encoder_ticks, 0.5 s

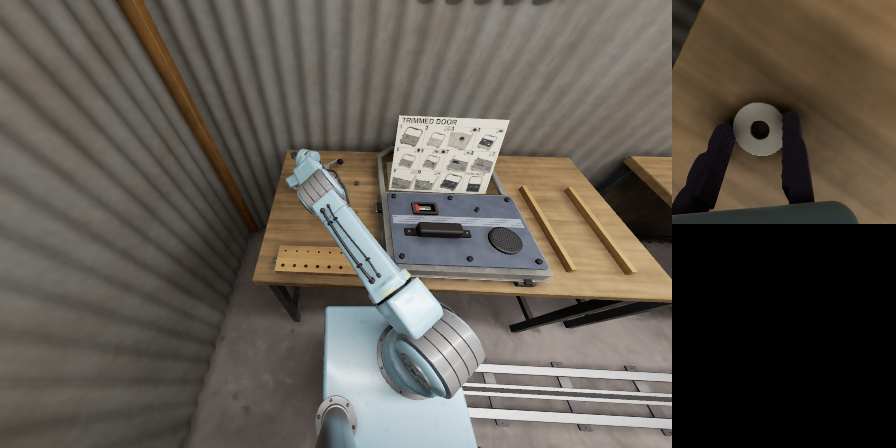R joints -36 79 -31 49 50 44 118, 753 351 15, 34 32 -88, 68 -73 0, 41. Torso joints 565. Base. Head 0 55. Camera 12 185 742, 57 0 -82, 0 -100 0
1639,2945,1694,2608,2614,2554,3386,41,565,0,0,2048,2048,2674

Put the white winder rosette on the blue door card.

1636,2869,1698,2688,2602,2566,3351,1,565,0,0,2048,2048,2674
